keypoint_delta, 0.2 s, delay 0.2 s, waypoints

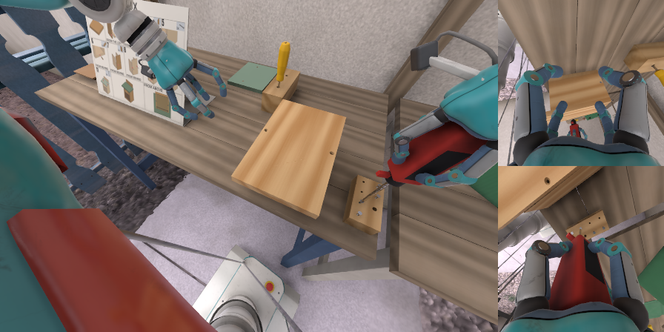R 247 193 144, -3 100 1, 98 3 -21, 34, tips 0 -25 122, 22 0 122, 0 23 122, -25 0 122. L -95 230 334, 51 86 2, -27 14 95, 70, tips 0 42 123, 42 0 123, 0 -42 123, -42 0 123. Base. Head 35 55. Camera 1227, 0 82 57, 100 0 0

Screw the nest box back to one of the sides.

R500502500518500509482500491t500539470i453501450m500453450r550501449 L501500499498500505501499496t500500500i501500500m500500500r500500500 B500500500 E498499
